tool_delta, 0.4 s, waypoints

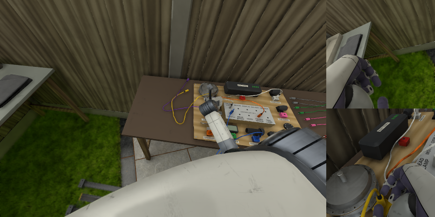R 303 631 524, -12 67 73, 99 4 13, 8, tips 18 31 107, 18 63 108, 6 44 72, -10 41 63, -22 40 56. L -563 338 66, 0 100 0, 37 0 -93, 10, tips 17 -29 107, 18 -65 108, 6 -43 74, -10 -40 66, -21 -40 59. Base. Head -22 55. Camera 1474, 0 82 57, 100 0 0

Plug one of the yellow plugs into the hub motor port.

R501501499500500500499t500500500i500499500m500500506r500499503l501500504 L500500500500500500499t500500500i499500500m500500500r500500500l501500499 B500500500
